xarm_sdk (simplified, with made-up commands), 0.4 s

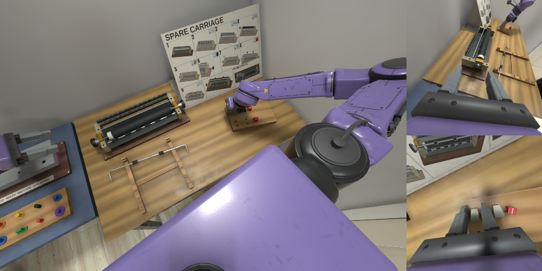R 409 -422 843, 36 -15 -92, -38 -92 0, 32. L 596 218 969, 5 -87 -50, -100 -5 0, 56. Base. Head -36 63. Camera 102 -37 1499, 37 -27 -89, -59 -81 0
right.set_servo_cartesian([409.0, -421.7, 843.4, -179.9, -23.0, -22.6])
right.set_gripper_position(289)
left.set_servo_cartesian([595.7, 218.4, 969.2, -179.6, -60.1, -87.3])
left.set_gripper_position(508)
base.move(0.0, 0.0, 0.0)
head.move(-36.0, 62.8)

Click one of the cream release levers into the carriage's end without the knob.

right.set_servo_cartesian([409.1, -421.8, 848.3, -179.9, -23.0, -22.6])
right.set_gripper_position(0)
left.set_servo_cartesian([595.4, 218.1, 969.2, -179.6, -60.1, -87.3])
